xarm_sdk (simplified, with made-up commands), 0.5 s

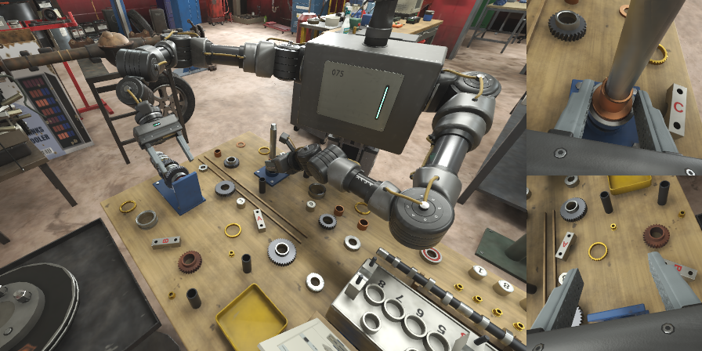R 556 -321 215, 19 73 -66, 97 -25 0, 67. L 250 -198 74, -29 -79 -54, -94 34 0, 41. Base. Camera 853 143 618, -63 -40 -67, -54 84 0
right.set_servo_cartesian([555.6, -320.8, 215.0, -179.9, -49.1, 75.2])
right.set_gripper_position(516)
left.set_servo_cartesian([250.5, -198.2, 73.9, -180.0, -57.2, -109.9])
left.set_gripper_position(317)
base.move(0.0, 0.0, 0.0)

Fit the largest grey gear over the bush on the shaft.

right.set_servo_cartesian([555.8, -321.2, 215.0, -179.9, -49.0, 75.4])
left.set_servo_cartesian([253.4, -189.1, 77.1, -180.0, -57.1, -109.9])
left.set_gripper_position(626)
